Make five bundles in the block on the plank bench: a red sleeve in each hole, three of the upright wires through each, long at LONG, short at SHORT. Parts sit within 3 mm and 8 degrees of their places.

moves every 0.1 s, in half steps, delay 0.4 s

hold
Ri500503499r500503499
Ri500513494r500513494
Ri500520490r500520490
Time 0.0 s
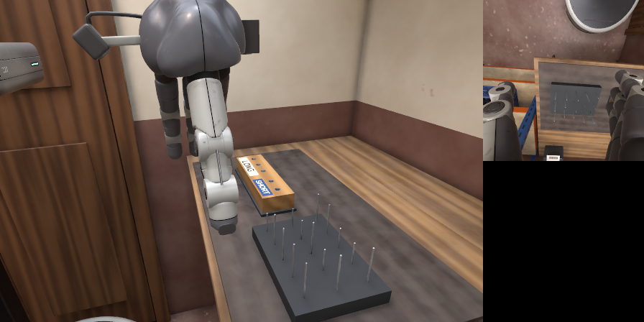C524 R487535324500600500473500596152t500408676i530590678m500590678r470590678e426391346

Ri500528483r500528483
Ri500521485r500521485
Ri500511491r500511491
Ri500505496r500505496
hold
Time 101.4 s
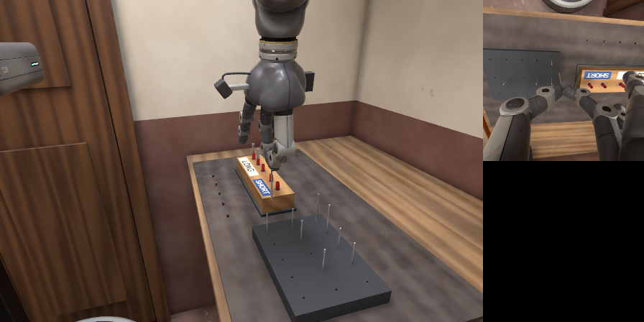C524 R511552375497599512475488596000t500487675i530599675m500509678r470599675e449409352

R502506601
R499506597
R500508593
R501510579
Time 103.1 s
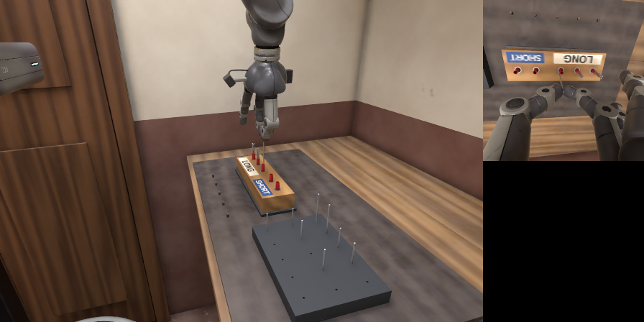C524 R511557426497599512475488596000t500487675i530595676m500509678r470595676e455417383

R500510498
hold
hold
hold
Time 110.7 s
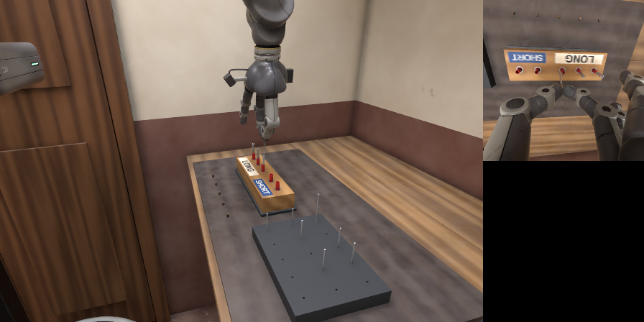C524 R511556425497599512475488596000t500487675i530595676m500508678r470595676e455416381

R499502506
R500506502
R500510500
R500510500
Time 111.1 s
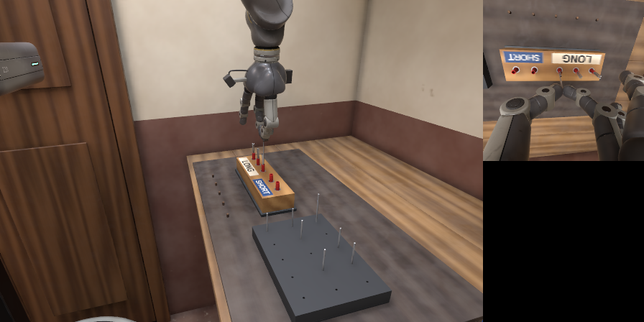C524 R511557427497599512475488596000t500487675i530595676m500508678r470595676e455417382

hold
hold
R500500500
hold
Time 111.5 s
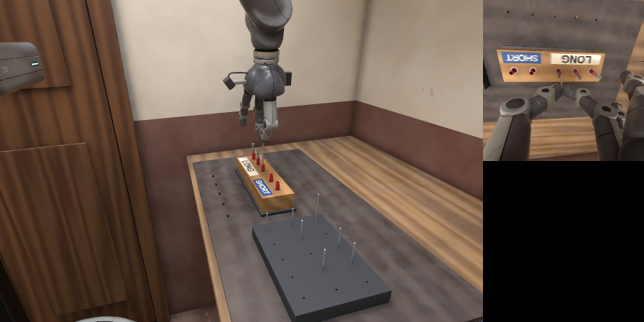C524 R511558427497599512475488596000t500487675i530595676m500508678r470595676e455418383

R500502500
R498510500
R498520500
R498532500
R498538500t500505498m500493498
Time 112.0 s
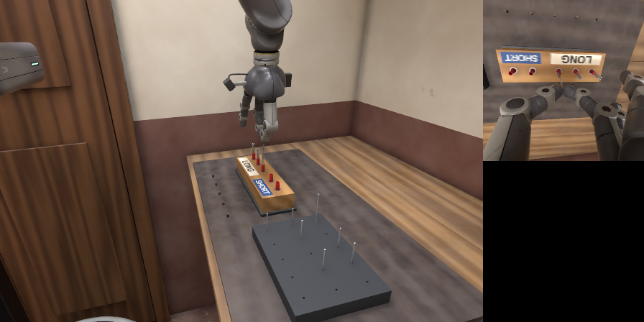C524 R511559427497599512475488596000t500487675i530595676m500508678r470595676e456418383

R498534500t500502499m500498499
R500524500t500499500m500501500e508516511
R500512500t500498500m500502499
R500504500t500496500m500503500
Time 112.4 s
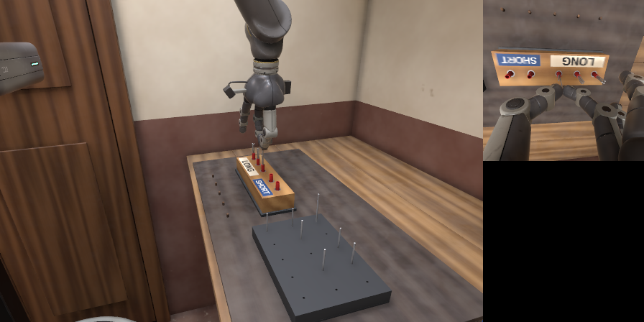C524 R510564427497599512475488596000t500487675i530595676m500509678r470595676e457421383

Rt500495500m500504500
Rt500495500i500513493m500506500r500514492
Rt500497500i500520489r500519489
R500496500m500503500r500520488
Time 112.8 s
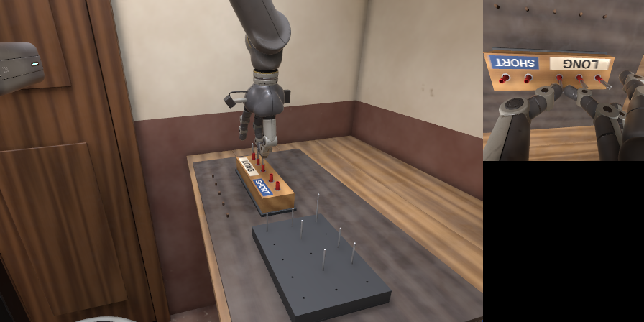C524 R510569428497599512475488596002t500486676i530595676m500511678r470595676e459424385

R500482500i500516489r500517488
R501468494i500511492r500511491
R514460466i500509493r500507494
R528462436
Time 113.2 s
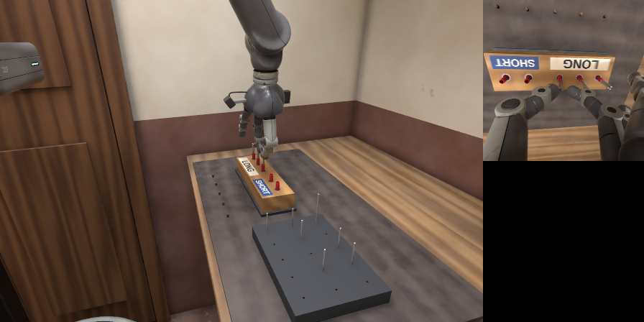C524 R510569428497599512475488596012t500481676i530610668m500516678r470609668e459424385

R539478416r500502498
R542496408i500501499
R542508408
R544514405
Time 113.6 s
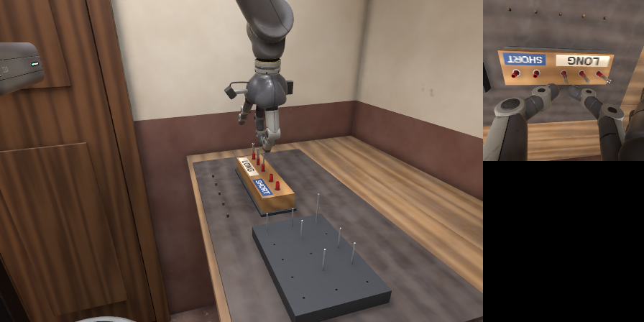C524 R513562423497599512475488596013t500481676i530623658m500517678r470623658e457420382

R544516405
R542516406
R540518410
R537520418
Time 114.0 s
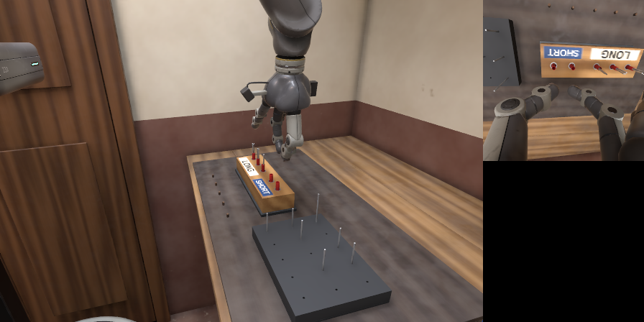C524 R522561402497599512475488596013t500481676i530624657m500517678r470624657e459421370

R528518440
R517516463
R506510483
hold
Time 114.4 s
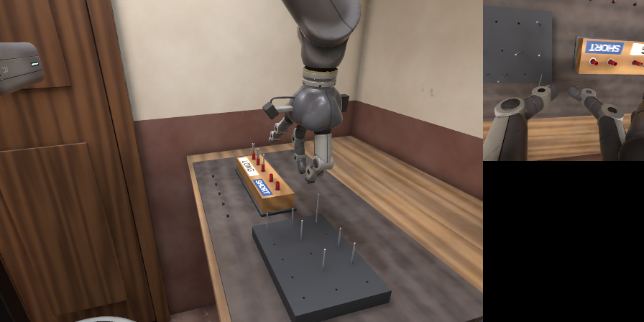C524 R531565384497599512475488596013t500481676i530625657m500517678r470624657e463428359

hold
hold
R500510500
R500520500
